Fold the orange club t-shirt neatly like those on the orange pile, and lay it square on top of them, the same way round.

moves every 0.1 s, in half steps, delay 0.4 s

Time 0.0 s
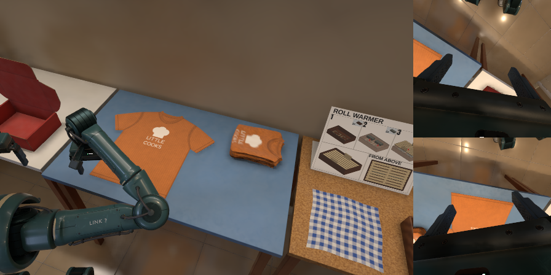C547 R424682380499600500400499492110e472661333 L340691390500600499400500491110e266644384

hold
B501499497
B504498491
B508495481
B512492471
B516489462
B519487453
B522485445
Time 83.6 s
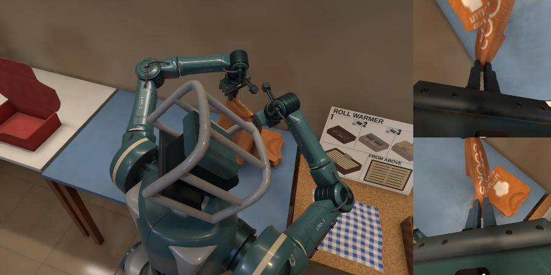C547 R556674435480581555585486551006e599668349 L535674467502595531416518449008e460633446

R525500504505520496500 L552498514506520492500
R527500505506520494500 L552500514505520491500
R528500506504520493500 L552500514505520491500
R526500507504520493500 L552500514505520491500
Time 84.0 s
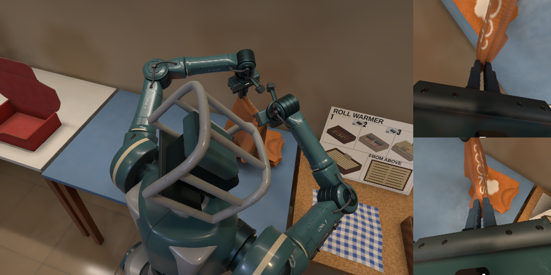C547 R562673436492580559591482537006e600667347 L546674471511594533410524463008e466633445

R525500509504520493500 L552500512505520491500
R525500509502522492500 L554500513506520489500
R525500509502522492500 L553500515504520488500
R524500510502520492500 L552502514504520488500
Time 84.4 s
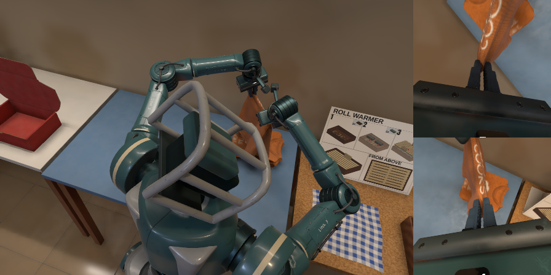C547 R567673437504578562595477523006e601666347 L557674474521592534407530477008e472635445

R526500511502518492500 L552500512504520488500
R526500511503518490500 L551500511502520488500
R525502509503518490500 L550500508502518488500
R525502509501518489500 L548502507502516488500
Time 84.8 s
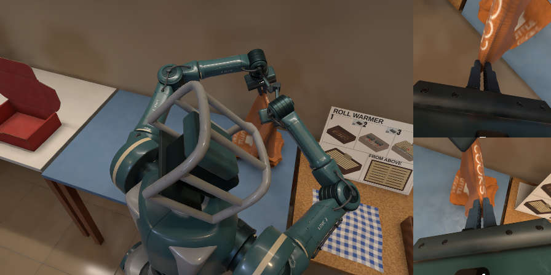C547 R573673438518576562596472508006e600664348 L569674476533589533407537492008e478638444

R525500509501516489500 L548500507502514488500
R526500507501514489500 L545502508500514487500
R527502505498514490500 L543502505500512487500
R527502505498512490500 L542502502500510487500
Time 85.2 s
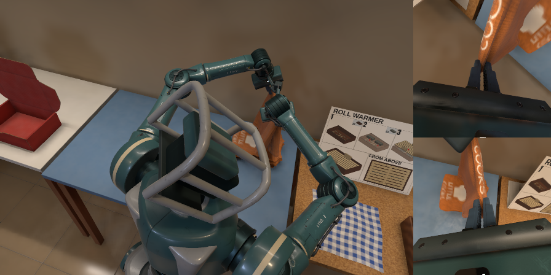C547 R578673441531574560594465495006e599662349 L579674479544585529411545506008e484641443

R525502504499510488500 L540500501500508487500
R527502501499508488500 L539502498499508486500
R528502499499506488500 L538502497500506484500
R530504500499506486500 L535504498500504484500
